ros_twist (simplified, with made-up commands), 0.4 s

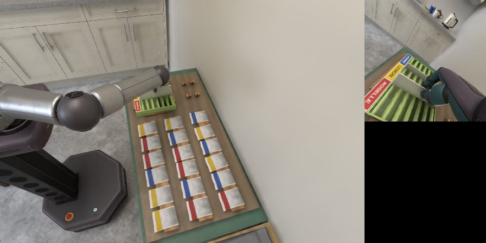R 585 170 107, -1 5 -100, 1 100 5, 0, tips 14 43 124, 23 54 126, 6 56 125, -10 43 56, -22 42 51. Base. Camera 519 -515 808, 18 54 -82, 96 -26 3

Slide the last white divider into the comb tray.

twist: {linear: {x: -0.001, y: 0.001, z: 0.010}, angular: {x: 0.00, y: 0.00, z: 0.00}}
gripper: {position: 0.001}
thumb: {thumb_x: 0.000, thumb_y: 0.000, thumb_z: 0.000}
index: {index_x: 0.000, index_y: 0.000, index_z: 0.000}
middle: {middle_x: 0.000, middle_y: 0.000, middle_z: 0.000}
ring: {ring_x: 0.000, ring_y: 0.000, ring_z: 0.000}
little: {little_x: 0.000, little_y: 0.000, little_z: 0.000}
cmd_vel: {linear: {x: 0.000, y: 0.000}, angular: {z: 0.000}}
